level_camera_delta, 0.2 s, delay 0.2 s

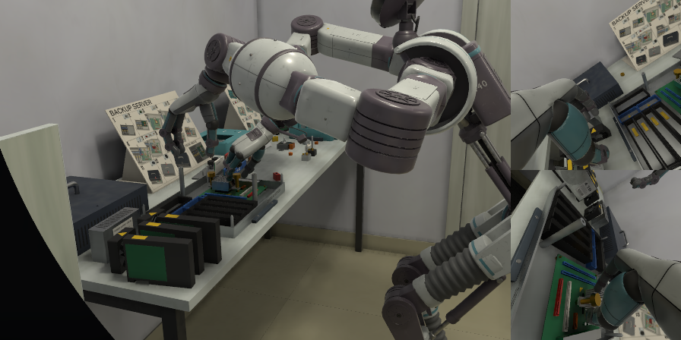R -71 474 1527, -36 87 34, -78 -7 -62, 20, tips 21 30 153, 23 86 155, 9 54 93. L -160 311 1227, 0 100 0, 92 0 -39, 63, tips 22 -17 153, 30 -99 154, 6 -100 154. Base. Camera 1325, -1 29 96, 100 4 0

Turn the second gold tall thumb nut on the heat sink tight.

R498497503480500483501t500500500i500500500m500500500 L500499500500500500500t500500500i500501500m500500500 B500500500
